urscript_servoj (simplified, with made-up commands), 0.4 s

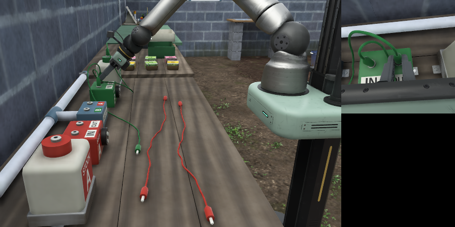R joints 53 49 35 100 22 -2 -58, 672 -246 104, 71 -1 -70, -1 -100 0, 13. Torso joints 521. Base. Camera 507 926 397, -9 -93 -37, -100 9 0
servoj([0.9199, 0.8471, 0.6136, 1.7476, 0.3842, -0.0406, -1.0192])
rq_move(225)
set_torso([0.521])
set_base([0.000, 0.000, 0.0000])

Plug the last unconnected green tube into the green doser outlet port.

servoj([0.8573, 0.8645, 0.5314, 1.7180, 0.4020, 0.0221, -0.9997])
rq_move(255)
set_torso([0.520])
